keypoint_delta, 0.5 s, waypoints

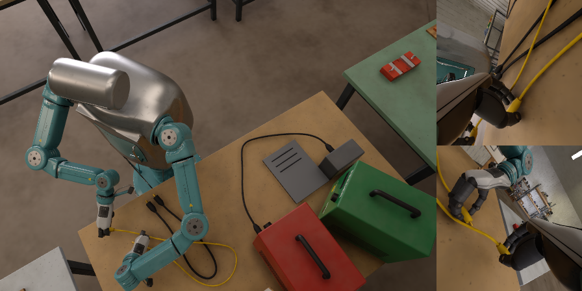R -452 1271 221, -19 95 -23, -8 -25 -97, 12, tips 15 33 124, 22 61 125, 4 60 125. L -329 1318 165, -31 94 15, -31 5 -95, 28, tips 15 -26 124, 21 -69 126, 4 -68 126. Base. Camera 1334, -1 91 41, 100 1 0

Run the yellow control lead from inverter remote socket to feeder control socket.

R500500500499496488501503511t502513495i499492497m500496499 L500502500504500510497501491t500496501i500506500m500506500 B500500500
